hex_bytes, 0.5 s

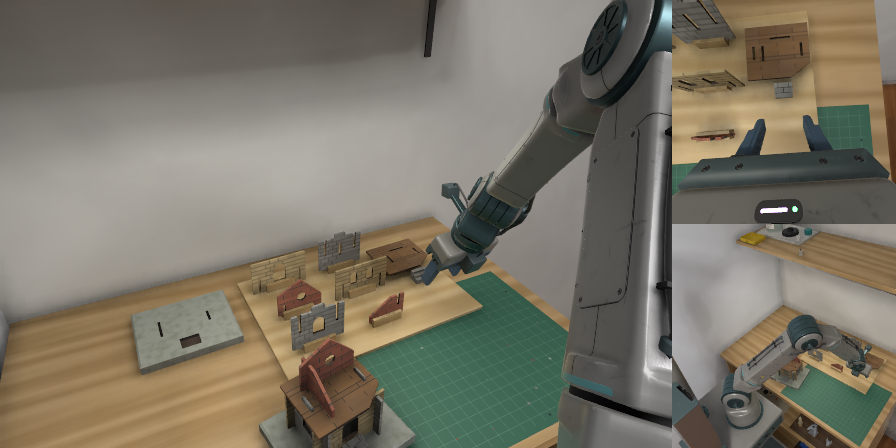R 203 526 706, -19 90 39, 89 -1 46, 53. Base. Camera 592, 0 51 86, 100 -1 0

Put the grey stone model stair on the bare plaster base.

97581FA5580A821826838800800800
